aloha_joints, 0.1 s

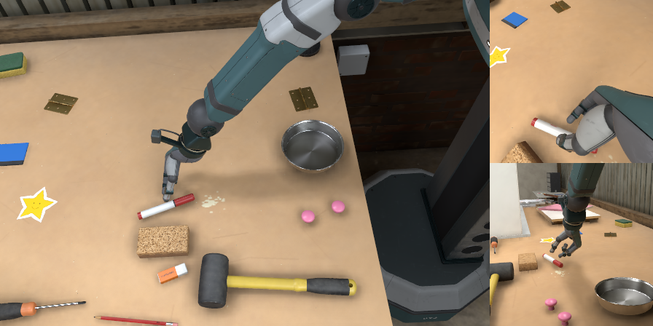R joints -9 92 47 15 100, 768 140 40, 35 65 -67, 26 -76 -60, 13, tips 16 28 124, 15 68 126, 7 43 71. Torso joints 830. Camera 559 661 927, 2 -55 -83, -100 4 -5
[-0.152, 1.605, 0.823, 0.254, 1.746, 0.13, 0.016, 0.028, 0.124, 0.015, 0.068, 0.126, 0.007, 0.043, 0.071, 0.830]

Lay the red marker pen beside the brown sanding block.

[-0.141, 1.442, 1.074, 0.167, 1.696, 0.28, 0.015, 0.017, 0.124, 0.015, 0.077, 0.126, 0.007, 0.043, 0.072, 0.830]
